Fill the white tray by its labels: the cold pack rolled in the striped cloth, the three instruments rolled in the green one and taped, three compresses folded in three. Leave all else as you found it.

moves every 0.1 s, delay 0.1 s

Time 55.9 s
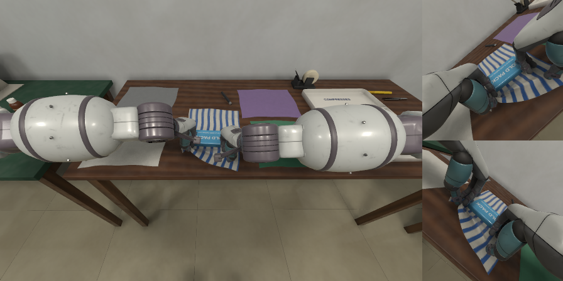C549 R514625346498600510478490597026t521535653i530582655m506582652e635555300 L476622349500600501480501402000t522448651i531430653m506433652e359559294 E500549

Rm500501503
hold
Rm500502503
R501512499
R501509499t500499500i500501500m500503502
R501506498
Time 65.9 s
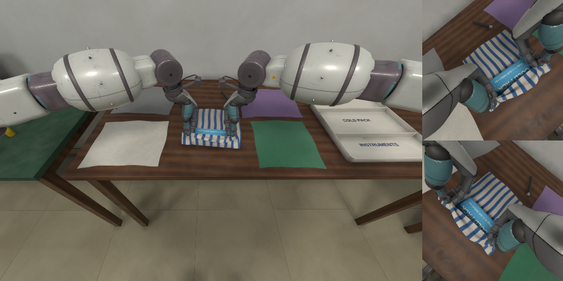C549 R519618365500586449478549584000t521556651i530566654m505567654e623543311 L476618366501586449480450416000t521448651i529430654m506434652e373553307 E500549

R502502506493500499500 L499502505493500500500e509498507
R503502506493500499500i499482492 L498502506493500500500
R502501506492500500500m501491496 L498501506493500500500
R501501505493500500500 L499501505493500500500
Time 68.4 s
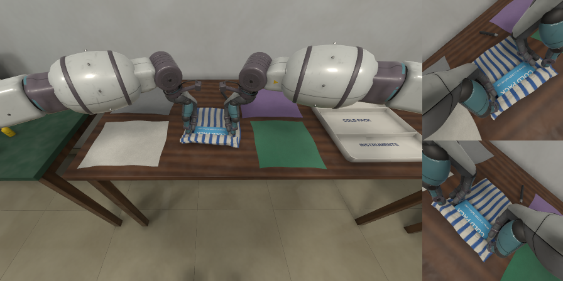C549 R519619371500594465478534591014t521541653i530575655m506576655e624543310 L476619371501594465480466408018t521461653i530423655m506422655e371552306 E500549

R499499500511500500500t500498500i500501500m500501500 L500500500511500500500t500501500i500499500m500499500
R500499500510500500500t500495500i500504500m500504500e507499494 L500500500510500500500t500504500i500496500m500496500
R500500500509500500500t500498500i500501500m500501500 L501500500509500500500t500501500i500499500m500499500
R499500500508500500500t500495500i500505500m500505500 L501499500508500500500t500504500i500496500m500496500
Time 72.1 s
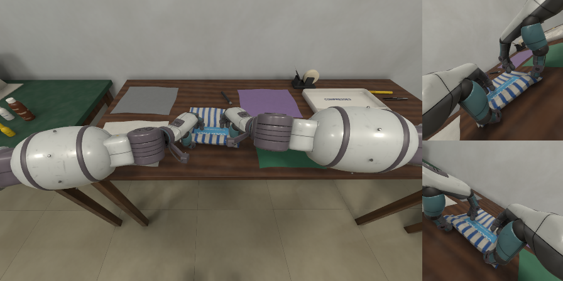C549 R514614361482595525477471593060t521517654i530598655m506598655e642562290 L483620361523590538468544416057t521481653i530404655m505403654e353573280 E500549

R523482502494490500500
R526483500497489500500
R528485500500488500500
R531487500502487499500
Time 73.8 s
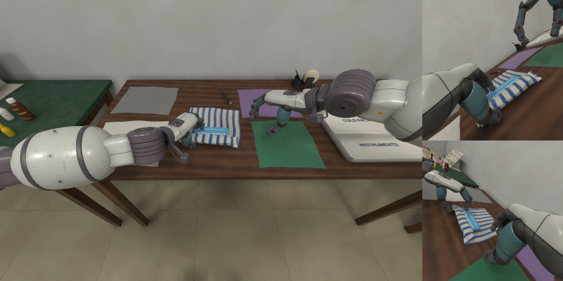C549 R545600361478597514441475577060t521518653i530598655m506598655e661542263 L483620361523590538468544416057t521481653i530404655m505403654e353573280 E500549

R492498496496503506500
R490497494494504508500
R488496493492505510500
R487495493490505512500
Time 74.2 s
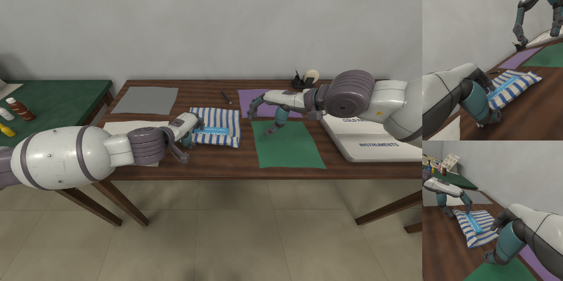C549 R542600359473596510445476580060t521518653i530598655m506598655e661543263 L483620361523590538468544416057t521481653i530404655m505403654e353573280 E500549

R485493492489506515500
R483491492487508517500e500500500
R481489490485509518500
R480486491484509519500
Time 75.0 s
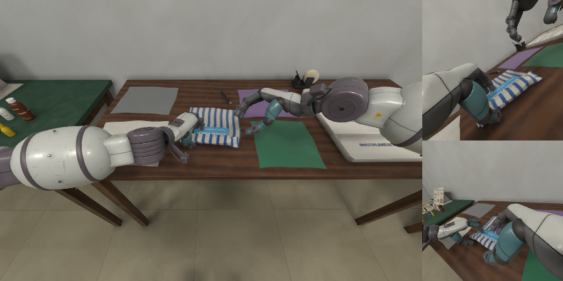C549 R525589351428568486475494597060t521518653i530598655m506598655e661545263 L483620361523590538468544416057t521481653i530404655m505403654e353573280 E500549

R483477496474512526500e499502501
R486476499472513527500e500503500
R489476501470513528500
R492475504468513528500
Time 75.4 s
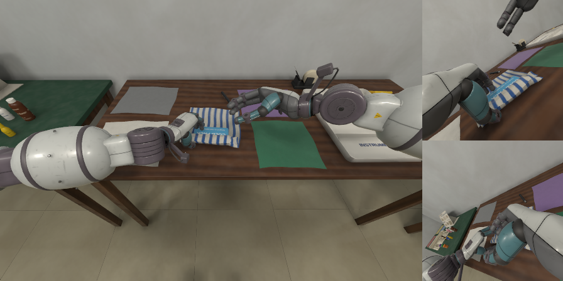C549 R517578349407531481489525596060t521518653i530598655m506598655e661546263 L483620361523590538468544416057t521481653i530404655m505403654e353573280 E500549

R495475507467513529500
R498478510465513530500
R501481512463513530500
R504484514462513530500
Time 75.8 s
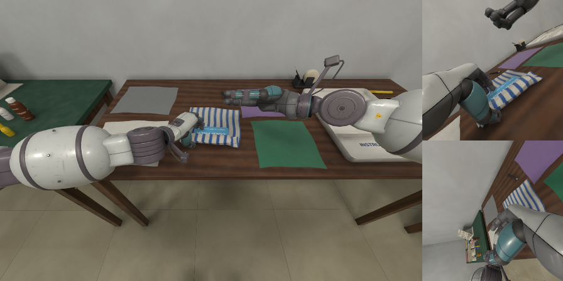C549 R515566352401484496487562577060t521518653i530598655m506598655e661548263 L483620361523590538468544416057t521481653i530404655m505403654e353573280 E500549

R507488516462513531500
R509493517461513531500
R512497517460512532500
R513501517460512532500
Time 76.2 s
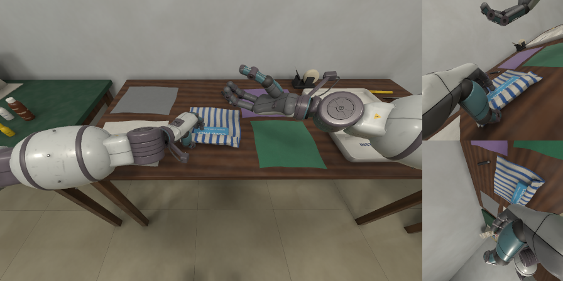C549 R518559359416453527468583544060t521518653i530598655m506598655e661550263 L483620361523590538468544416057t521481653i530404655m505403654e353573280 E500549

R514507517461512532500e500507499
R514508516461511532500e500502500
R514513514461511532500e499504500
R513516512462511532500e499506500
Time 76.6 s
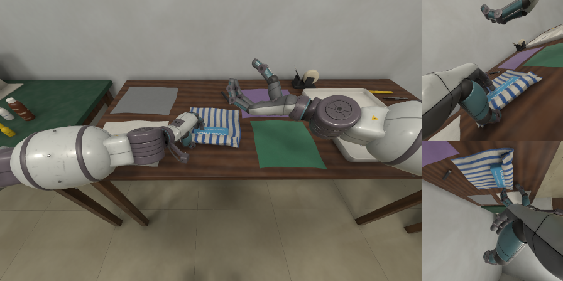C549 R525561369452451573429571502060t521518653i530598655m506598655e660553263 L483620361523590538468544416057t521481653i530404655m505403654e352573280 E500549

R512519509463511531500
R510521506463511531500
R509522503464511531500e499505500
R508523501465511530500e499504500
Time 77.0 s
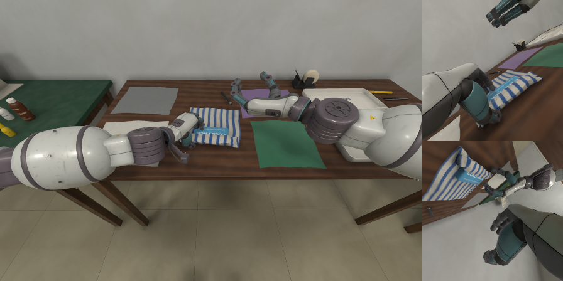C549 R532570374482483597405528487060t521518653i530598655m506598655e660556263 L483620361523590538468544416057t521481653i530404655m505403654e353574280 E500549

R507523499467511529500e499504500
R505523497468512529500e499505500
R503523495469512528500e499505500
R502522494471512526500e499505500
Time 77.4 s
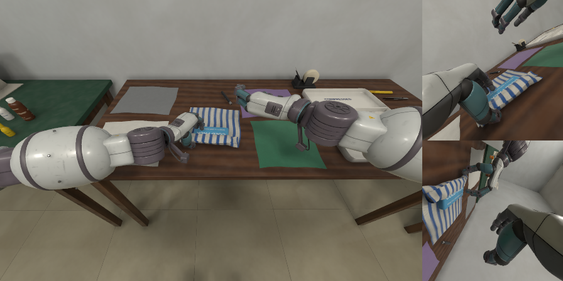C549 R535581374496527596402482501060t521518653i530598655m506598655e660557263 L483620361523590538468544416057t521481653i530404655m505403654e353573280 E500549

R501521492472512525500e499504500
R500520491474512524500e499504500
R499517491475512522500
R498516490477511520500
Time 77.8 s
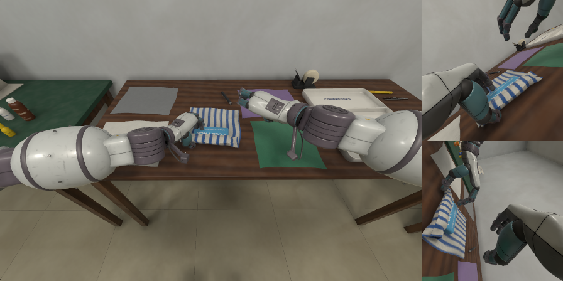C549 R536592370495562579417454531060t521518653i530598655m506598655e660559263 L483620361523590538468544416057t521481653i530404655m505403654e353573280 E500549

R498514490479511519500
R499514490480511517500e500501500
R499511492482510516500
R498510492484509514500
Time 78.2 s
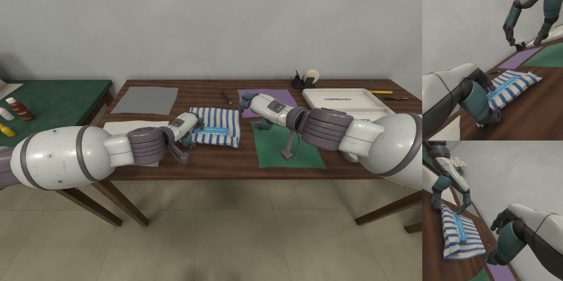C549 R535599365486581557438448558060t521518653i530598655m506598655e659561263 L483620361523590538468544416057t521481653i530404655m505403654e352573280 E500549

R498509492485508512500
R499508493487508510500
R499506494489507509500
R499505495491505507500
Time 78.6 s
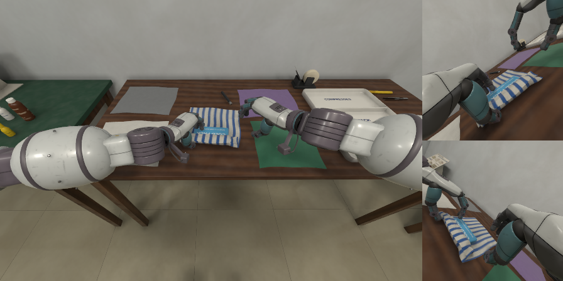C549 R534603361476588541456452576060t521518653i530598655m506598655e659562262 L483620361523590538468544416057t521481653i530404655m505403654e353573280 E500549

R499504497493504505500
R500503498495503504500e500497501
R500502498497502503500
hold
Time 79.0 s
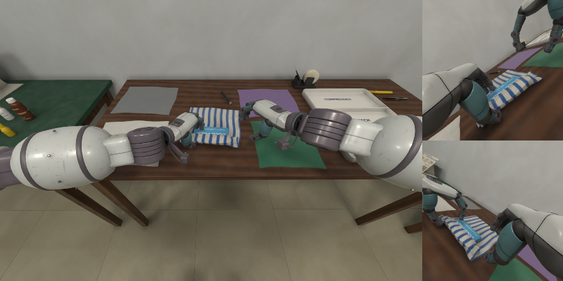C549 R533605359471590533465458583060t521518653i530598655m506598655e659562262 L483620361523590538468544416057t521481653i530404655m505403654e353573280 E500549

hold
hold
R495502499500502499500 Lt500502500i500498500m500499500
R490503498501504499500 L500500501
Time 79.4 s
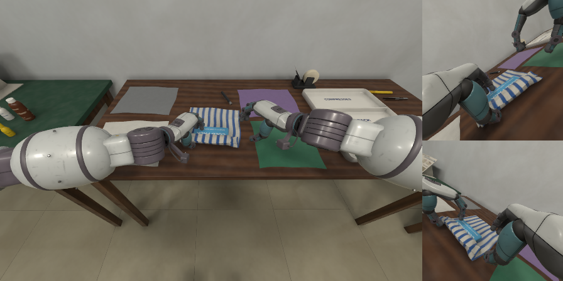C549 R533605359470590533466458584060t521518653i530598655m506598655e659562262 L483620361523590538468544416057t521481653i530404655m505403654e353573280 E500549

R483505497503506498500 L500501501501500499500
R479507496504507497500 L500501501502500499500
R477510497505509497500 L500501501
R476512498505510497500 L501500501502500500500
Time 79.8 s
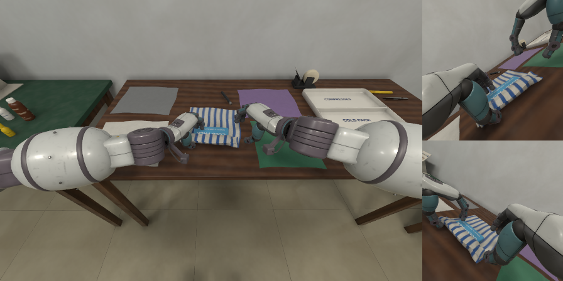C549 R529607358474589537470456585060t521518653i530598655m506598655e655569268 L483620361523589539468545416060t521482653i530402655m505402654e352574279 E500549

R476513498504508497500e474528525 L501501501502500500500
R477514500504506498500e476523523 L500502500503500500500
R478516502503503498500e478522518 L499502500503500500500
R479518504503501499500e480523513 L500503499503500500500
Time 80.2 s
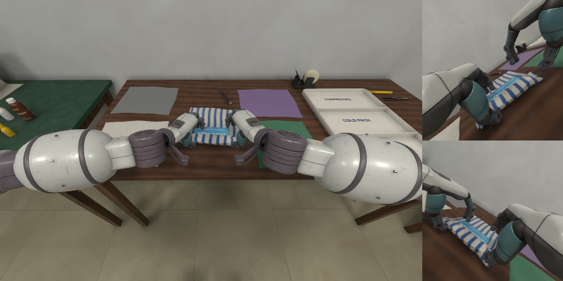C549 R519612358482587546480452585060t521518653i530598655m506598655e645580277 L483621362523588542468547418060t521482653i530402655m505402654e353576279 E500549

R485517506e485517508 L500502501503500499500
R491518507 L501504501502500499500
R496514507501500500500 L500504502
R499511506 L500504502
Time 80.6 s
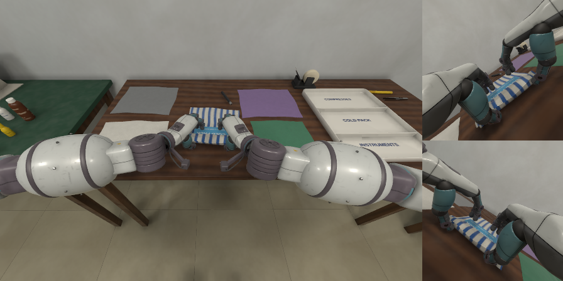C549 R512619360484586548480450584060t521518653i530598655m506598655e638587281 L483622362524586545469551420060t521482653i530402655m505402654e353578278 E500549

hold
hold
L500500500
hold
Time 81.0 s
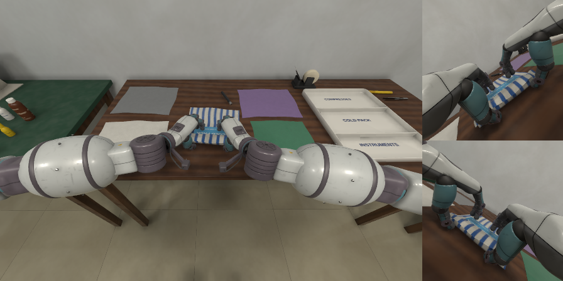C549 R512622362484586549480449584060t521518653i530598655m506598655e638589281 L483623362524586545469551420060t521482653i530402655m505402654e353578277 E500549

hold
R500501502 L500500502
R501501504 L501501504
R503501505 L501501506e502498504
R504501506 L501501506e502497504
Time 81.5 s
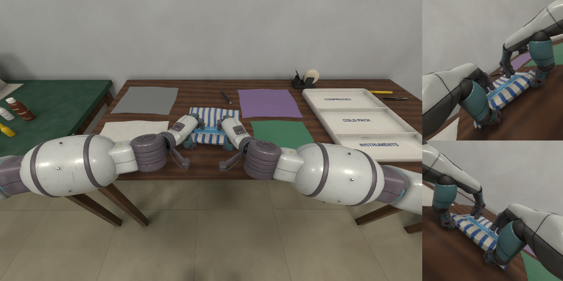C549 R512622363484586549480449584060t521518653i530598655m506598655e638589281 L484623364524586545469551420060t521482653i530402655m505402654e353578278 E500549

R504501506 L501502506
R503500505 L501501505
R501498503 L500499503
R500495502 L500497502
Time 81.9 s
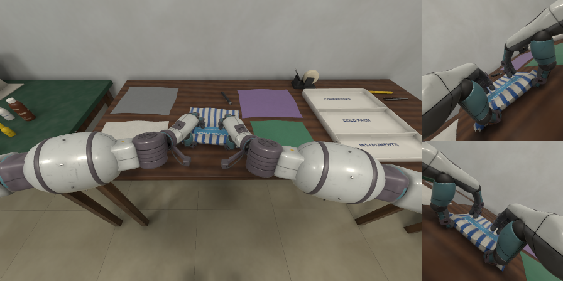C549 R513623365484586548480449584060t521518653i530598655m506598655e638589281 L484623366524586545469551420060t521482653i530402655m505402654e354578279 E500549

R500493501 L500493501
R500491500 L500491500
R500491501499500500500 L500490501
R500491502498500500500 L500491502499500500500
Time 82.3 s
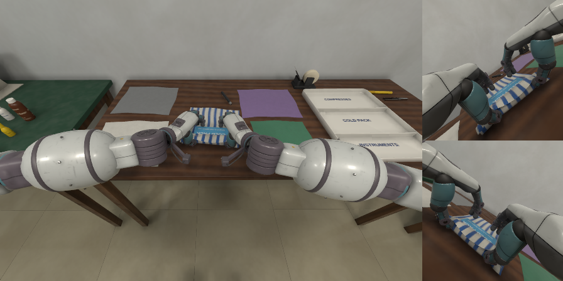C549 R513620365484586548480449584060t521518653i530598655m506598655e638588281 L484621366524586545469551420060t521482653i530402655m505402654e354577280 E500549

R500492504498500500500 L500492504498500501500
R500493505498500500500e501491506 L500494505497500501500
R501494505498500500500 L501494505497500500500
R501494506497500500500 L501494506
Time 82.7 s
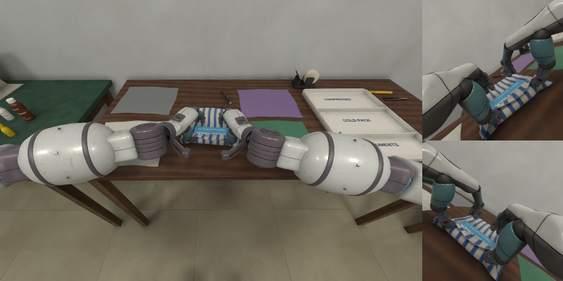C549 R513617367484587546480452585060t521518653i530598655m506598655e638585283 L484617368523587543468548418060t521482653i530402655m505402654e354574281 E500549

R500496506 L500495506498500500500
R500496506498500500500 L500496506498500500500e502491506
R500498505 L500497505498500500500
R501498504499500500500 L501498503
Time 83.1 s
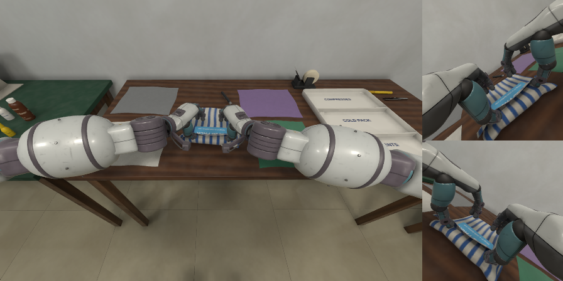C549 R514615369484589543480454587060t521518653i530598655m506598655e638583285 L484616370523588540469546417060t521482653i530402655m505402654e355572283 E500549

hold
L500500501
hold
hold
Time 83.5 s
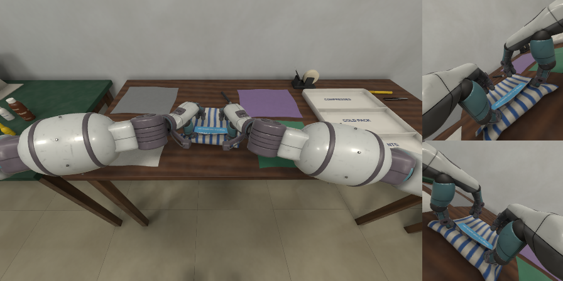C549 R514615370484589542480455587060t521518653i530598655m506598655e638582286 L484615371523589540469545417060t521482653i530402655m505402654e355571284 E500549

hold
hold
R500500502499500500500 L500500502499500500500
R500500505498500501500 L500500505498500500500
R500500509496500501500 L501500508496500501500
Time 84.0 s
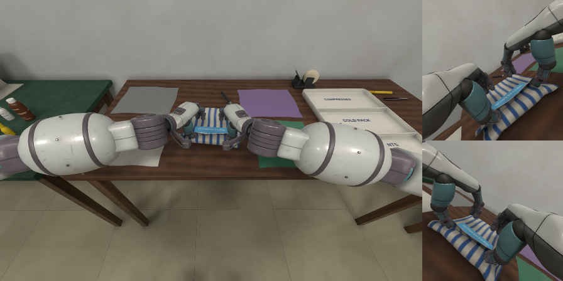C549 R514615370484589542480455587060t521518653i530598655m506598655e638582286 L484616371523589539469545416060t521482653i530402655m505402654e355570284 E500549

R501501511495500500500 L501501510495500501500
R501501513494500500500 L501501512494500501500
R502501513494500500500 L501501514494500500500
R502501514494500501500 L501501514493500500500
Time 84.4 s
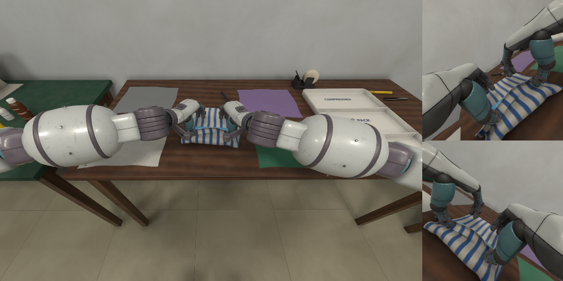C549 R514615374483592536480461590060t521518653i530598655m506598655e637580288 L484616375522592533468539414060t521482653i530402655m505402654e357568288 E500549

R502501514493500501500e497490509 L500501514493500500500
R502502514493500501500e496489510 L500501513493500501500
R502502514493500500500 L500502513494500501500e508488512
R502502513494500500500 L500502514494500500500
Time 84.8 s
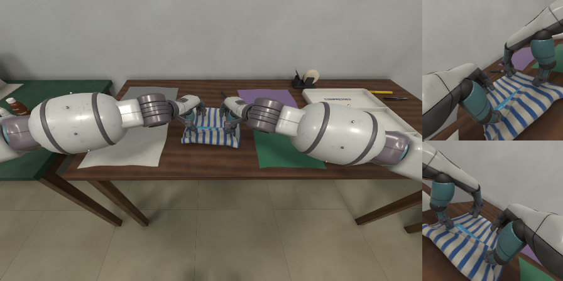C549 R515616379482595527481470593060t521518653i530598655m506598655e635576292 L484617380522594524468530410060t521482653i530402655m505402654e359564292 E500549

R502501514494500500500 L500502514494500500500
R502502514494500501500 L501502514493500500500
R502502514494500501500 L501501514494500501500
R503502514494500500500 L500502514494500501500
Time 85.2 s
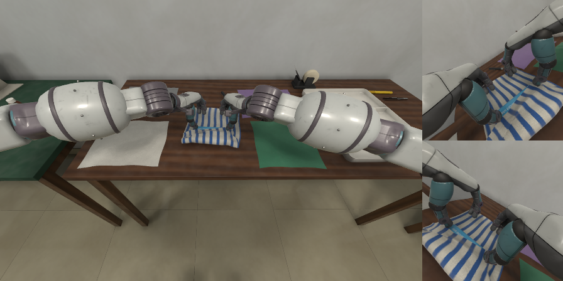C549 R515617384482597518481478596060t521518653i530598655m506598655e633574295 L485618385522596515468522408060t521482653i530402655m505402654e363561297 E500549

R502501514494500500500 L499501513494500501500
R502501513495500501500 L500500513495500500500
R503499512496500501500 L500499513495500500500e508491509
R504497512496500500500 L499498513496500500500e508490509
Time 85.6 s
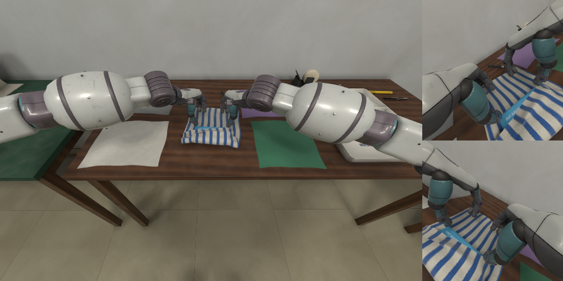C549 R516618389481598510481486597060t521518653i530598655m506598655e631572298 L484618390521598507468514406060t521482653i530402655m505402654e366558300 E500549

R503494512496500500500 L499494512496500501500
R503494511496500500500 L498494510496500501500
R503493510496500500500 L498492510497500500500
R503494507 L498494508497500500500
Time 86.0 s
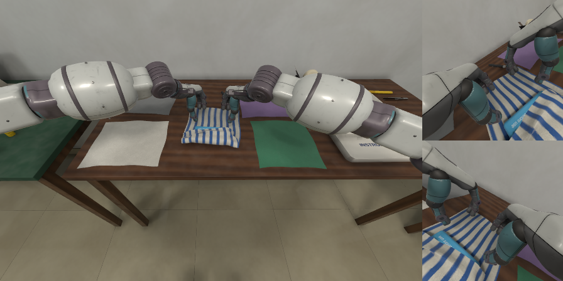C549 R517616394481598504481492598060t521518653i530598655m506598655e629570301 L484616395520598501467508406060t521482653i530402655m505402654e369554304 E500549

R502495505498501500500e499493503 L499495505
hold
R501498501
hold
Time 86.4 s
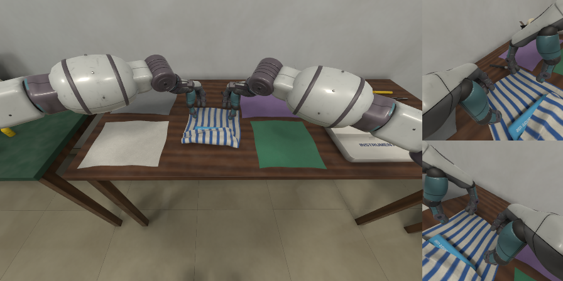C549 R518614396481598501481495598060t521518653i530598655m506598655e628568302 L483615397520598498467505406060t521482653i530402655m505402654e370553305 E500549

hold
R501500504i500499500 L499500505500499501500t500499500
R503501508501500498500t500501500i500498500m500499500 L498501509500498502500i500501500m501501500
R505502512501501496500 L497502514501497504500t500496500i500502500
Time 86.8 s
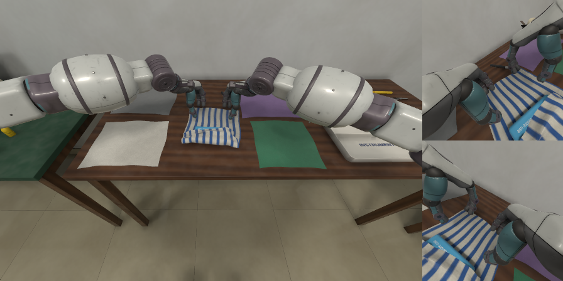C549 R519614397481598501481495598060t521518653i530598655m506598655e628568302 L483615398520598499468505405060t521482653i530402655m505402654e371553305 E500549

R505504514501502494500t500502500m500498500 L496504517501497506500t500499500
R505506516501502494500t501503500i500498500 L495506519502496507500t500497500i500502500
R505509515501502494500t501508499i500495499m500497499 L496508519502496507500t501492499i500505499m500503500
R506511513501503494500t501500500i500499500m500499500 L496511517502496506500t501500500i500501500m500499500e512498509
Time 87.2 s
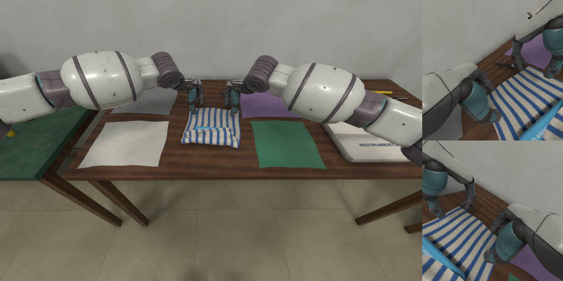C549 R521616403489599503483495598056t521520653i530596655m506596655e625567305 L481617406512599501473504404056t521479653i530404655m506403654e375552309 E500549

R504511511501502494500t500504500i500497500m500497500 L498511514502497506500t500496500i500503500m500502500
R504513509501502495500t499498500i500501500m500499500e492500506 L498514512502498505500t499503500i500499500
R503515507501501496500e494500504 L498515510501500504500
R502515505501501497500t500498500i500501500m500501500 L499514507501500503500t500502500i500499500
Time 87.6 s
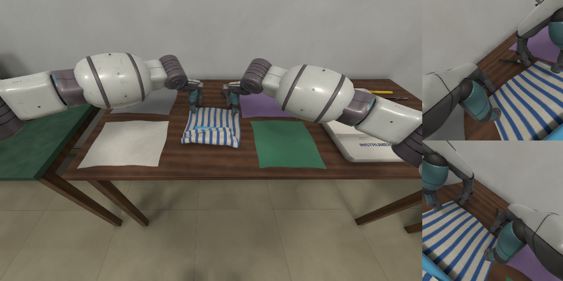C549 R524621407496600504486496599050t521523653i530593654m506594654e621567308 L479622411504600503476504403051t521477653i530406654m506405654e380552312 E500549

R501511503501501498500 L499511504501500502500
R500506501 L500506501
R500502500500500499500 L500502500
hold
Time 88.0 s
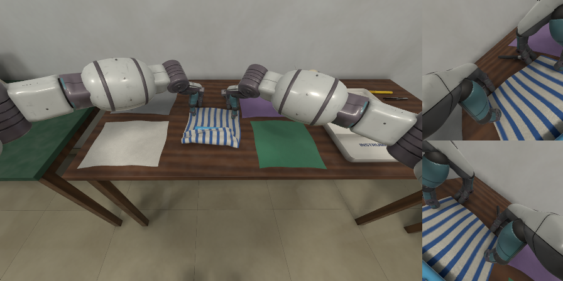C549 R524625409499600505487495599053t521521653i530594654m506594655e619569308 L479626413502600504475504403052t521478653i530406654m506406654e382554313 E500549

hold
R500501499 L500501500
R501503499 L500502500
R501505498 L499504499499500499500
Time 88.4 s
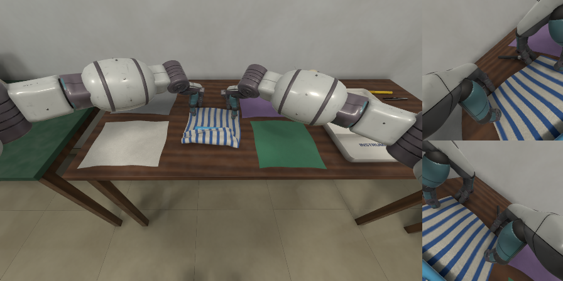C549 R524625408499600504487495599053t521521653i530594654m506594655e619569309 L479626413502600504475504403052t521478653i530406654m506406654e382554313 E500549

R501506498 L499505498499500498500
R500506498500500501500 L499506498499500497500
R500505498 L500506498499500497500
R500504499 L500505499
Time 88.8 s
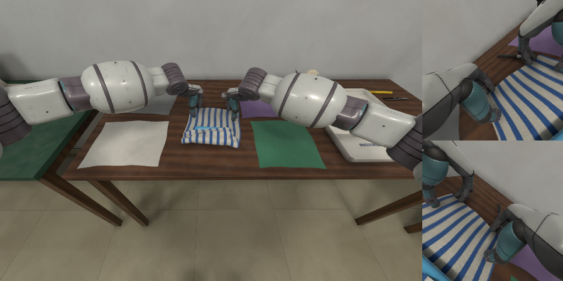C549 R524627408499600504487495599053t521521653i530594654m506594655e620570308 L479628412504600503475504403052t521478653i530406654m506406654e381555313 E500549

R500505499 L500505499499500499500
Rt500499501
hold
Rt500498501 Lt501502501
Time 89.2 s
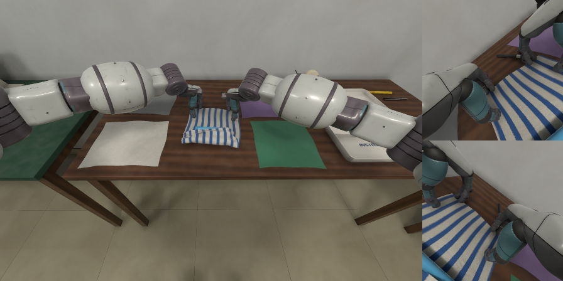C549 R524628408498600504487496599051t521523653i530594654m506594655e620570308 L479628412506600501475503403051t521477653i530406654m506406654e381556313 E500549

Rt500497501 Lt501503501
Rt500499500i500499500m500498500 Lt501501500i500501500m500501500
R500505499t500502500m500499500 L499505499t501498500i500502500
Rt501507499i500496500m500497500 Lt501490499i500506499m500503500
R500505498t500501500i500498500 L499505498t501499500i500502500
Rt501503500i500498500 Lt501496500i500503500
